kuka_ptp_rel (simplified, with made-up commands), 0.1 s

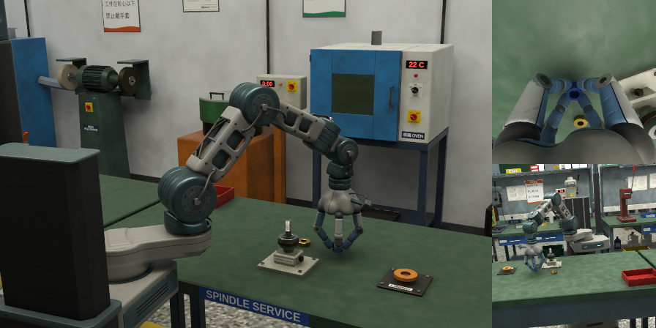R joints 52 -10 35 92 0 53 -145, 481 -416 40, -1 1 -100, -23 97 1, 23, tips 0 -19 157, 20 0 158, 0 22 157, -21 0 157. Torso joints 559. Base. Camera -1013 -762 678, 89 37 -26, 37 -93 -2

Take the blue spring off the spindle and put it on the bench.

PTP_REL {A1 0.01, A2 0.04, A3 0.55, A4 -0.11, A5 0.00, A6 -0.45, A7 -0.04}
GRIP(7.8)
